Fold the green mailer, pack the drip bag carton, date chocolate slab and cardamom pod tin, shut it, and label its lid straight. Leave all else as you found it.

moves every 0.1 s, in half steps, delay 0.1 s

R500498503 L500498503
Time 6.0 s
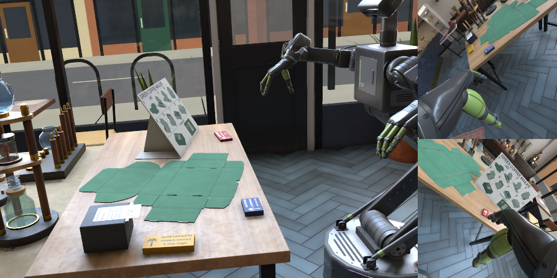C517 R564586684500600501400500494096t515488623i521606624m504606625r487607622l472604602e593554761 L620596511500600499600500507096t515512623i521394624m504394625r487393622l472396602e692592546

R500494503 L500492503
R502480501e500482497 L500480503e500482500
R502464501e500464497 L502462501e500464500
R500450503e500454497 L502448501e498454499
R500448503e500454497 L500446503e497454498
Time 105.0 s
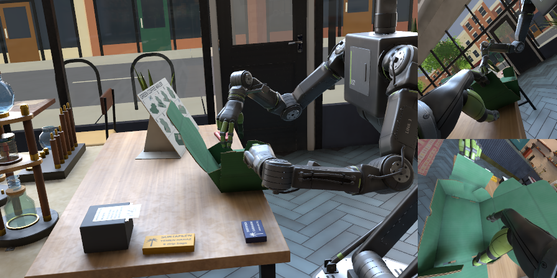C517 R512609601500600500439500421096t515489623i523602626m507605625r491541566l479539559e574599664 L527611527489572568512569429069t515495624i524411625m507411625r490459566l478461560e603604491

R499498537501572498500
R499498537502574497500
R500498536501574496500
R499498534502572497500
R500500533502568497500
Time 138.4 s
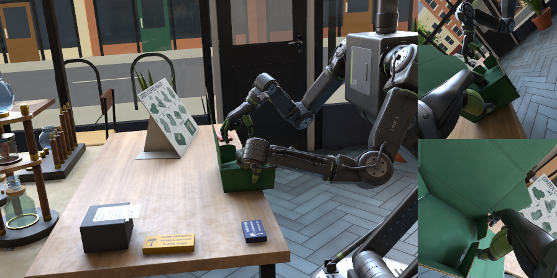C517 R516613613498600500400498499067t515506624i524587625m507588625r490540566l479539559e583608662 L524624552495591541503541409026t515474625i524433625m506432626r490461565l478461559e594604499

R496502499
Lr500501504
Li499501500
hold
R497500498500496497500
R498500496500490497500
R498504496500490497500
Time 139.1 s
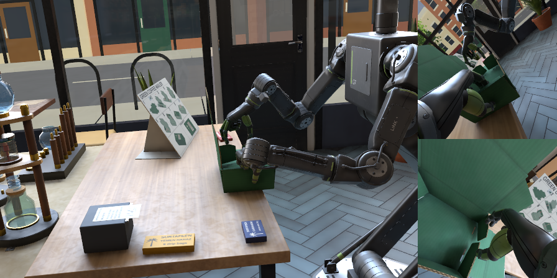C517 R516614613499600500400499497067t515506624i524587625m507588625r490540566l479539559e582607662 L524624552495591541503541409026t515474625i523432626m506432626r490461565l478461559e594604499

R497506498500496497500
R497506500500500497500
R497506500
hold
Lr500501504
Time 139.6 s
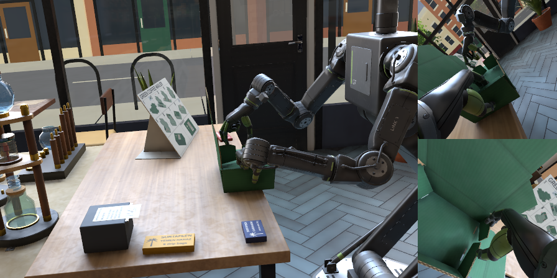C517 R516614613500600499400500494066t515506624i524587625m507587625r490540566l479539559e582607663 L524624552495591541503541409026t515474625i523432626m506432626r490461565l478461559e594604498

Li500502500
hold
Li500502499
hold
Lr500501504
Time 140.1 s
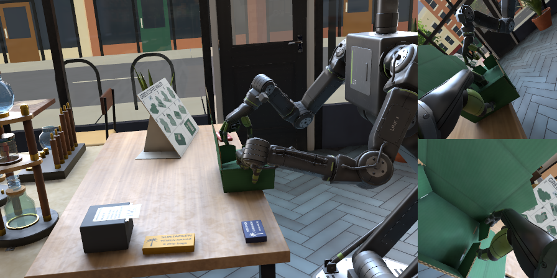C517 R516614613500600500400500494066t515506624i524587625m507588625r490540566l479539559e582607663 L524624552495591541503541409026t515474625i524433625m506432626r490460566l478461559e594604499

hold
R498506499m499500501
R498508499 Li500502500
hold
Rm500501500
Lr501501503
hold
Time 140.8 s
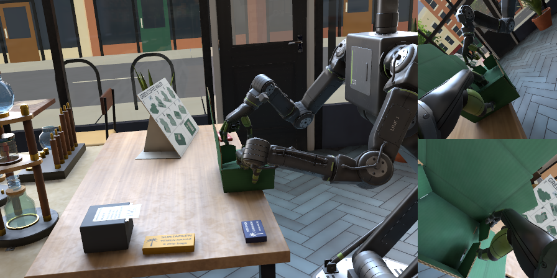C517 R516615613500600500400500494065t515507624i524587625m506586625r490540566l479539559e582607663 L524624552495591541503541409026t515474625i524433625m506432626r490460566l478461559e594604499

Rm501502500
Rt501504500i497497500m498497500 Lr500501503
Rt501507500m498496500
Rt502508500
Rt502508500m498496500
Rt501505500m498498501
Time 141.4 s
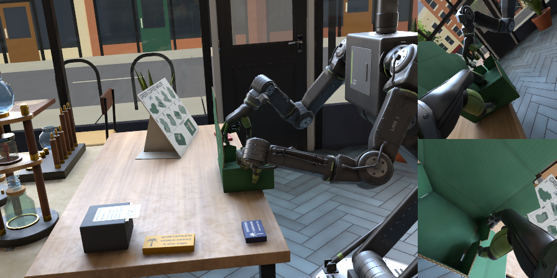C517 R516615613500600500400500494055t516514624i521584625m504583625r490540566l479539559e583608663 L524624552495591541503541409026t515474625i524433625m506432626r490460566l478461559e594604499

Rt500501500m499500501
hold
Rt499493500m502504500
Rt498489500 Lr500502502
Rt498487500m502503499
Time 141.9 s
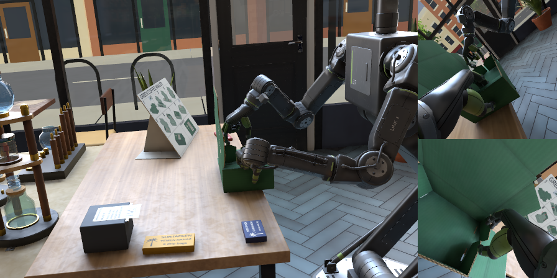C517 R516615613500600500400500494057t516512624i521584625m504583626r490540566l479539559e583608663 L524624552495591541503541409026t515474625i524433625m506432626r490460566l478461559e594604499

Rt498489499m502503499 Lr499502502
hold
Rt500497499m500501500
Rt501503500m498499501 Lr500501503
Rm498497501 Li500501500
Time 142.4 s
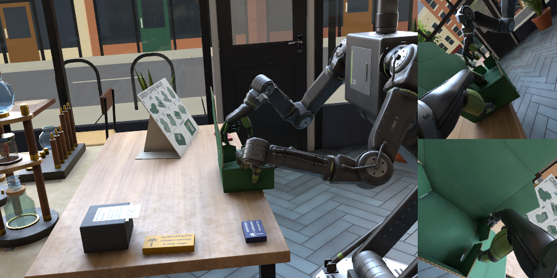C517 R516615613500600500400500494066t514504624i521584625m505586625r490540566l479539559e583607663 L524624552495591541503541409026t515474625i524433625m506432626r489460565l478461559e594604499

Rm498497501
Rm498497501 Lr501501503
Rm499499501 Li500501500
hold
Rt500501500m502502500
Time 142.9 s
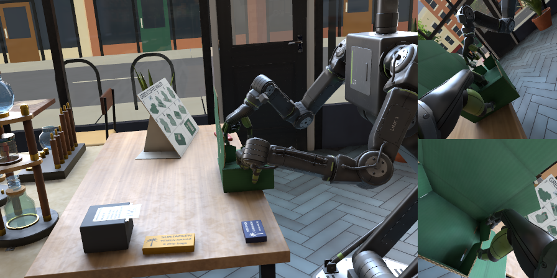C517 R516615613500600500400500494061t514507624i521584625m502583626r490540566l479539559e583608663 L524624552495591541503541409026t515474625i524433626m506432626r490460565l478461559e594604499

Rm502503499 Lt500504500i500496500m500497500
Rm502503499
R496502499t500501500m502503499 Li500495500
R494502498t500501500 Li500497500
Rt501502500m500502500 Li500499500
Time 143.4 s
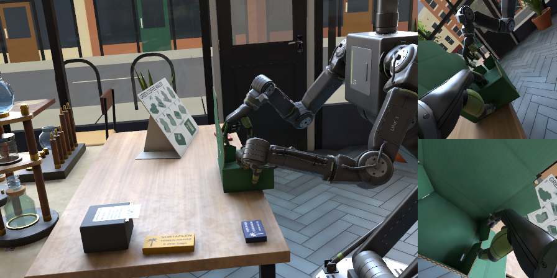C517 R516615613500600500400500494062t514508624i521584625m505585624r490540566l479539559e583607662 L524624552495591541503541409034t515477625i524428626m506429626r490460566l478461559e594604499

Rm499501501 L504522498495500491500i500501500
Rm498499501 L504512498490500490500m500500499
L503506500489500491500
L503500500486500495500
L503498500486500495500
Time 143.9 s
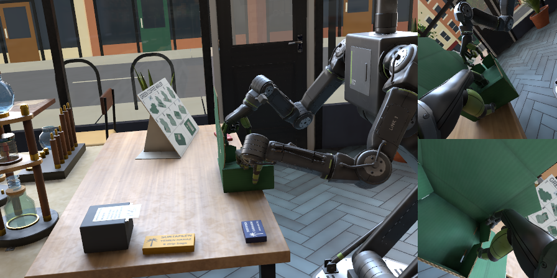C517 R515615612500600500400500494060t515509624i521584625m504583625r490540566l479539559e582607662 L524624551497594535504535406034t515477625i524428626m506428625r490461567l478461559e593603498

Rm500502501 L503498500488500496500
Rm501503501
Rm501505501
Rm501506501 Li500502499
Rm501506501 Lm500502500r499500501
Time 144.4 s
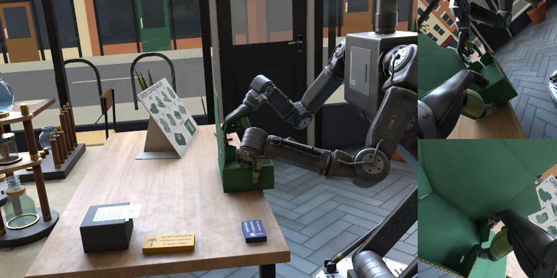C517 R515615612500600500400500494059t515510624i521584625m504583625r490540566l479539559e582607662 L524624551499596529505529404034t515477625i524428626m506428625r491461567l478461559e592602497

hold
Lr499499501
Li499501500
Lr500499500
Lr500499500
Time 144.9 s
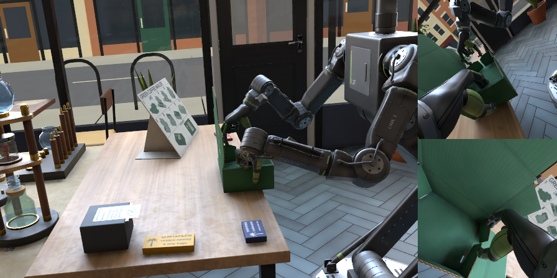C517 R515615612500600500400500494060t515510624i521584625m505585625r490540566l479539559e582607662 L524624551499596529505529404034t515477625i523429625m506429625r490461567l478461559e592601497

L502500501
Lr500499499
Rm500503500 Li500502500r500498499
hold
hold
Rm500502501 Lr501500500
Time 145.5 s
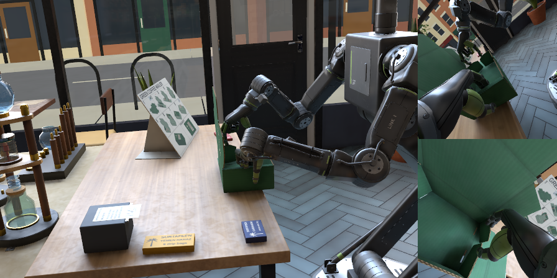C517 R515615612500600500400500494061t515510624i521584625m505586625r490540566l479539559e582607662 L524624551499596529505529404033t515477625i523429625m506429625r490459566l478461559e592601497

Rm500501501
Lt500494500i501500500
Rm500502501 Lr500501501
L502502501
Lt500495500
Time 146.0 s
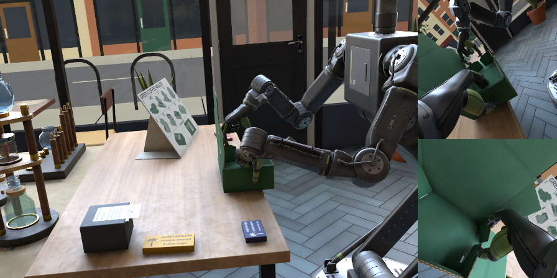C517 R515615612500600500400500494060t515510624i521584625m505585625r490540566l479539559e582607662 L524624551499596529505529404028t515472625i524429625m506429625r491460566l478461559e592601497

Lt500495500
Li499500500
Lt500495500
Lt500495500
Lt501494498i500503499m500503499
Lt502481493i499510498m500510497r500500498l501499498
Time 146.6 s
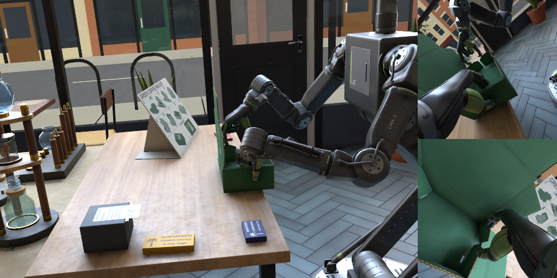C517 R515615612500600500400500494060t515510624i521584625m505585625r490540566l479539559e582607662 L524624551499596529505529404023t515467625i523429625m506429625r491460566l478461559e592601497

Lt504470486i498516496m499516494r500500497
Lt504468484i498516495m499515494l501499497
Rm500502500 L502500501t503471485i499513496m499512495r500500497
Lt503472486m500511496l500500498
Lr500500497l500500498
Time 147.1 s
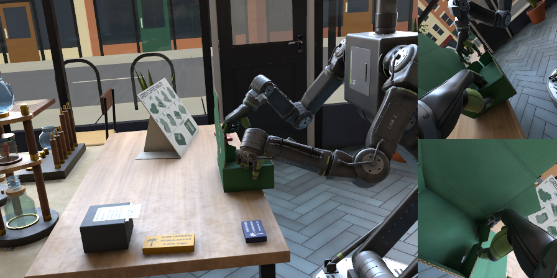C517 R515615612500600500400500494060t515510624i521584625m505586625r490540566l479539559e582607662 L524624550499596528504528404007t516460623i523437624m506437623r490459563l479460556e592601497

Ll500500498
Lt503471485i499512496m499511496r500500497l500499498
hold
L502498501498500499500t504465480i498515495m499514494r500500497l500499498
L502500504496500499500t505463478i497515494m499514493l500499498
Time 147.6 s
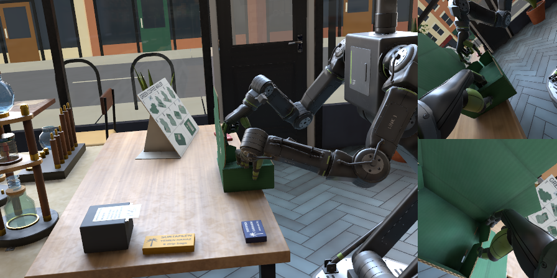C517 R515615612500600500400500494060t515510624i521584625m505586625r490540566l479539559e582607662 L524624550499596528504528404005t516459623i524439624m506439623r490458560l479459554e592601497

L502500504494500498500t505462477i497516494m499515493r499499497
Ll500499498
L500500503i498517493r500499497
Rm500502500
hold
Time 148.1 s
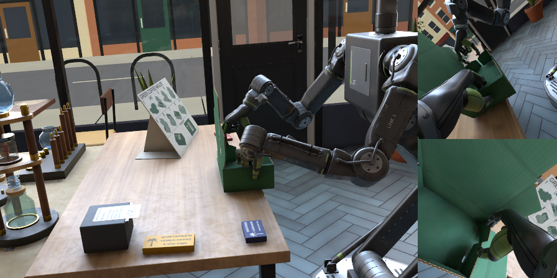C517 R515615612500600500400500494060t515510624i521584625m505587625r490540566l479539559e582607662 L524624550500597525504525403003t515458623i522440624m504440623r490456557l478458551e591601497

hold
L499502502504498501500t504465480i499515494m501514494
L499504502507498501500t503471485i499512496m502511495
L500508500t501476488i499509496m502508496
L502512501t501479490i499508497m501507497
L502518501501500498500t500481492i499507498m499506498
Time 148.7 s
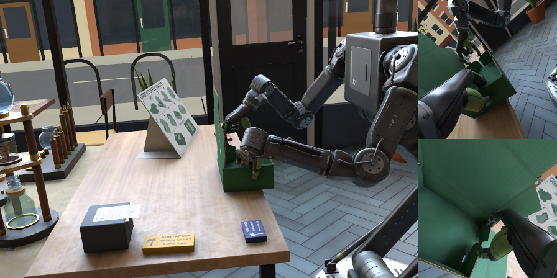C517 R515615612500600500400500494060t515511624i521584625m505587625r490540566l479539559e582607662 L524624550498596528504528404004t515458623i523439624m507439624r490456557l478458551e592601497

L502522501t499483493i500506498m499505498
L500524503t502484493i499506498
L500528503t502485494i499506498
Rm500501500 L500530503
L502532501499498494500t501486495i499505499m500505498
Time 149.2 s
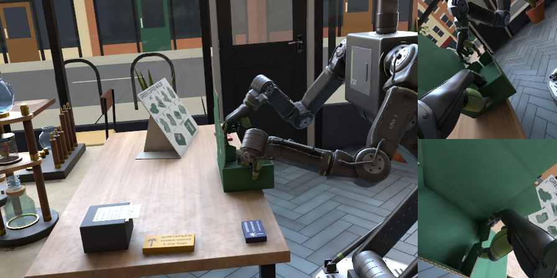C517 R515615612500600500400500494060t515511624i521584625m505588625r490540566l479539559e582607662 L524624550497596529503529404005t516458623i523438624m506439624r490456557l478458551e592602497

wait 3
Lt501487495
Lm500505498
hold
L502532504
hold
hold
L502534501501498493500
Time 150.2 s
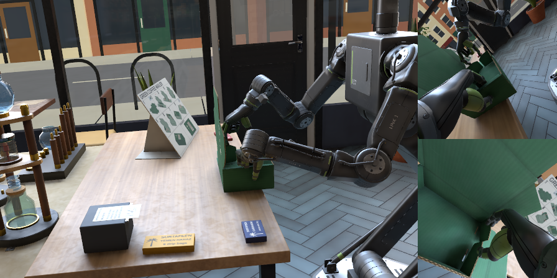C517 R515615612500600500400500494061t515511624i521584625m505589625r490540566l479539559e582607662 L524625550497596529503529404005t516458623i523438625m507439624r490456558l478458551e592602497

L502534501502498494500
L502536501
hold
hold
Rm500501500 L502538504
hold
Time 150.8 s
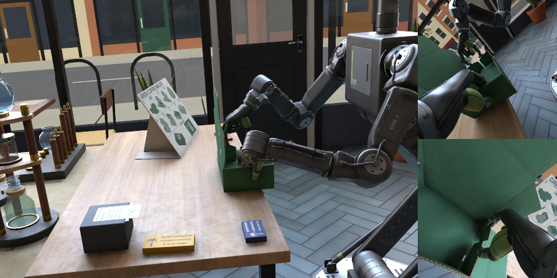C517 R516615612500600500400500494061t515511624i521584625m505589625r490540566l479539559e582607662 L524625550496595531503531405005t516458623i523438625m507438624r490456558l478458551e593602497

hold
Rm500501500
hold
Rm500502500
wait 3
Rm500502500
hold
hold
Lt500494498i500503499m500502499r500500499
Rm500502500 Lt500501500i500501500m500501500r500500499
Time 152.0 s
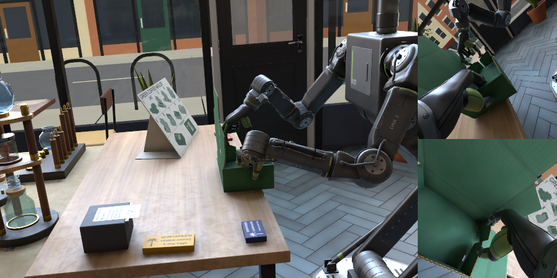C517 R516615612500600500400500494062t515511624i521584625m505592625r490540566l479539559e582607662 L524625550496595531503531405005t516458623i523438625m507438624r490456558l478458551e593602497

Lt500502500i500498500m500498500r500501500
L502536501t500504500i500496500m500496500r500501500
Lt500511500i500491500m500491500r500502502l500501501
L503534500497500490500t499515501i500494501m500494501r500502503l501503503
Lt499514501m500497501r500504506l500501504
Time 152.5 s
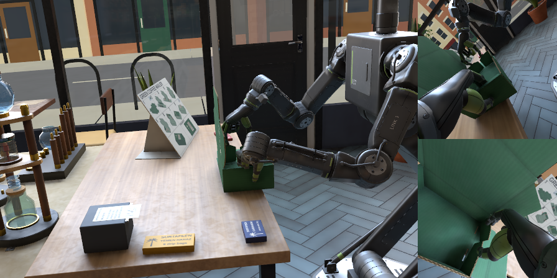C517 R516615612500600500400500494063t515511624i521584625m505593625r490540566l479539559e582607662 L524625551495595532503532405023t516469623i523431625m507431624r490457558l478459552e593603497

Lt499507501r500502507l500501503
Lt500502501i501501500r500501508l500501506
L502534504r500500508
L502534507493500489500r500501508
Lr500501508
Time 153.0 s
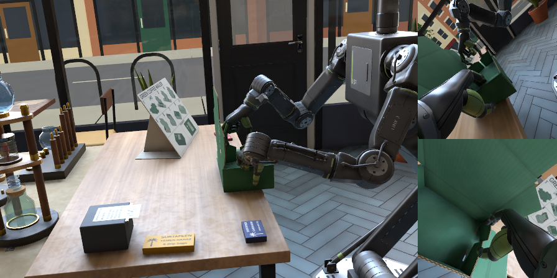C517 R516615612500600500400500494064t515511624i521584625m505593625r490540566l479539559e582607662 L524625550494595531504532405030t515476625i524431626m507431625r490460564l478461559e594603497

L503534510493502489500r500500509
hold
Ll501500501
Lr500499506
Rm500501500
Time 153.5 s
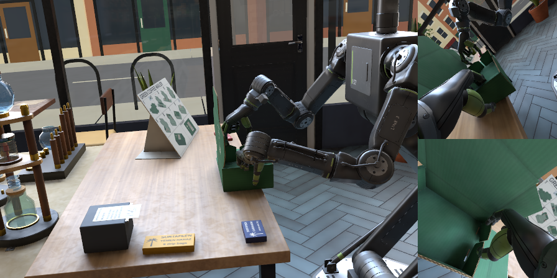C517 R516615612500600500400500494064t515510624i521584625m505594625r490540566l479539559e583607662 L524625550494595531504531405030t515476625i524431626m507431625r490462569l479461560e594603497

Lr500498504
Rm500502500 Li499500500r500498503
Lm499500501r500498502
hold
R496496505t500485501i503514500m502504501 L502530507
R497484508t500482500i503517500m503509501 L504524505r500499502
R497482520500502500500t500484500m502508501 L502520504
R501490538500508500500i501506499m500504500 Li501500500
R502506547500510500500i500502500 Lr500499501
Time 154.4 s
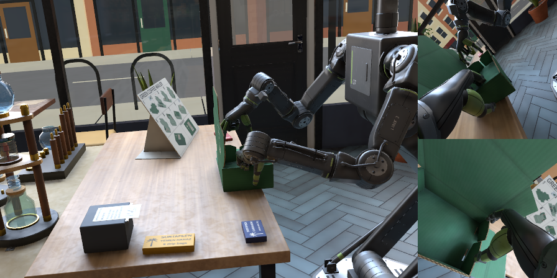C517 R515613614500600500400500495093t515494624i524600625m507602626r490540566l479539559e582607663 L524625550495595531504531405031t515476625i523430626m506430626r490460568l479461560e593602497

R501520541
R499532524 Lm501500499r500499500
R498538506
R499530484
R501516463
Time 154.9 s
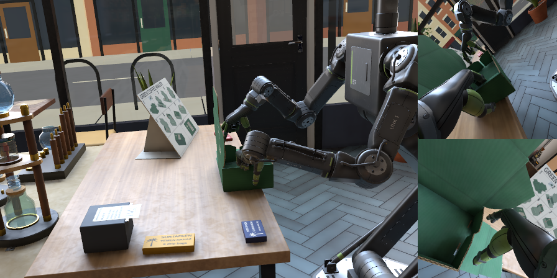C517 R516620622500600500400500499096t515491624i524603625m506602625r490540566l479539559e588609668 L524625550496595530504531405030t515476625i524430626m507430625r490460566l479461560e593602497

R502504448
R503500444
R503500447
R503500454
R500500464
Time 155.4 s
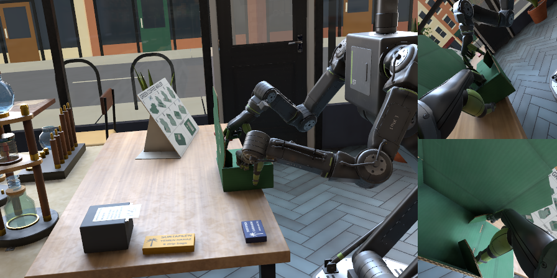C517 R517621608500600500400500499094t513493624i523601626m506602625r490540566l479539559e585610658 L524625550496595530504530405031t515476625i524430626m507430625r490460566l479461560e593602497

R501500476t503498500
R500500487 Lr501500501
R499500494
R500500497t502498500m501501500
R498500499 Lr500500501
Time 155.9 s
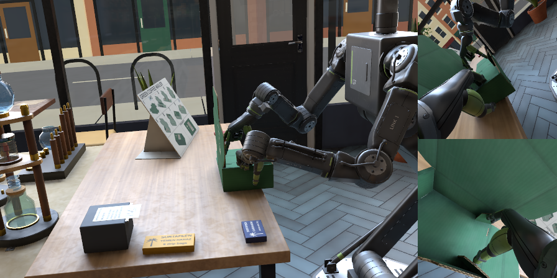C517 R517621604500600500400500499095t515492624i524602625m506602626r490540566l479539559e584610655 L524625550496595530504530405031t515476625i524430626m507430625r491460566l479461560e593602497

hold
Rt500498499m501502499
hold
hold
Rm501502500
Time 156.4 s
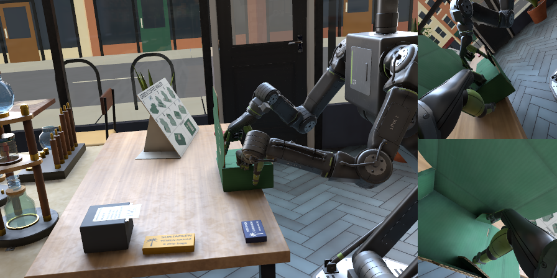C517 R517621603500600500400500499096t516491624i524602625m506602625r490540566l479539559e584610655 L524625550496595530504530405031t515476625i524430626m507430625r491460566l479461560e593602497

Rt499499500 Lr499500501
hold
hold
Rt499499499
Lr500501502
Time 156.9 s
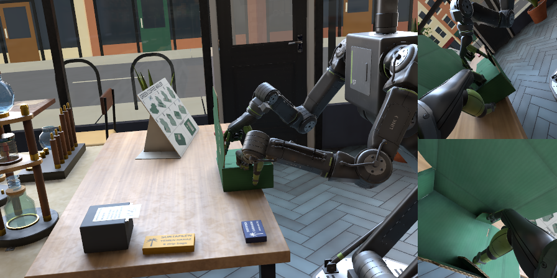C517 R517621603500600500400500499096t516491624i524602625m507603625r490540566l479539559e584610655 L524625550496595530504530405031t515476625i524430626m507430625r490460566l479461560e593602497

Rt499499499
hold
Rt499500500
Rt500502500 Lr501500501
Rt500504501
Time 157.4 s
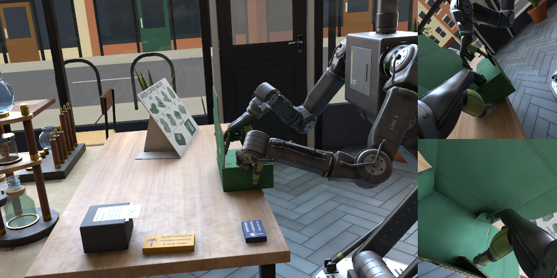C517 R517621603500600500400500499096t515492623i524602625m507603625r490540566l479539559e584610655 L524625550496595530504530405031t515476625i524430626m507430625r490460566l479461560e593602497

hold
hold
Rt501501500
Rt501500500
hold
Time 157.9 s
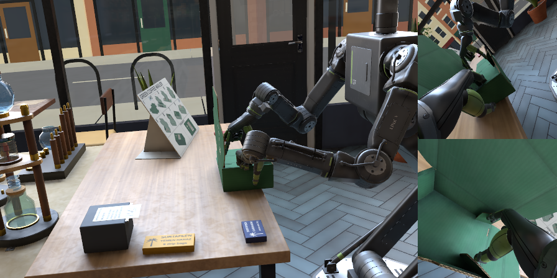C517 R517621603500600500400500499091t515497624i524602625m507603625r490540566l479539559e584610655 L524625550496595530504530405031t515476625i524430626m507430625r490460566l479461560e593602497

R499500502t500502502i500499500m500497500 Lt500503500i500497500m500497500
R497500523t500506501i500490500m500488500 Lt500515500i500485500m500485500
R496500550t500504500i500490500 Lt500519500i500481500m500481500
R496498568t500506499i500490499m500495500 Lr500500501
R494496574t500499499i500498499m500496500e513494555
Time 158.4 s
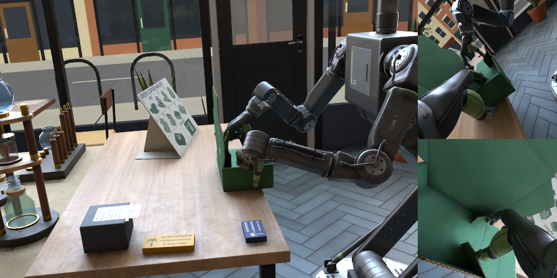C517 R516620612500600500400500499075t515502625i524591626m507592625r490540566l479539559e586610661 L524625550496595530504530405064t515492625i524413626m507413625r490460566l479461560e593602497

R492494575t500502499i500498500e513490558 L504510505493498492500
R495494575500498500500t500501500i500498500 L504494508489498491500r499499501
R513494571491484495500t500501500i500499500 L505472514481498492500
R539496568480464490500t500501500 L502452517471500495500
R554496564471454488500 L503438515468500498500
